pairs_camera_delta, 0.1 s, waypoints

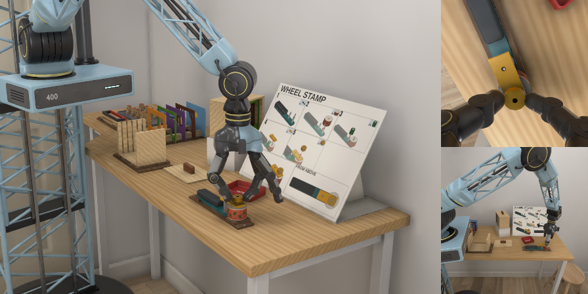R 41 112 1423, 0 95 30, 99 -5 14, 23, tips 0 -24 175, 30 98 175, 0 22 178, -30 95 176. Base. Camera 609, 0 -95 -30

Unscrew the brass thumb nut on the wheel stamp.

position x=-2 y=-1 z=+2 rotation rx=-0.2 ry=-32.3 rz=-10.1 grip=-14 thumb thumb_x=+0 thumb_y=+6 thumb_z=-2 index index_x=+0 index_y=-3 index_z=+1 middle middle_x=+0 middle_y=-12 middle_z=-3 ring ring_x=+0 ring_y=+0 ring_z=+0 | base forward=+1 left=+0 turn_left=+0.0
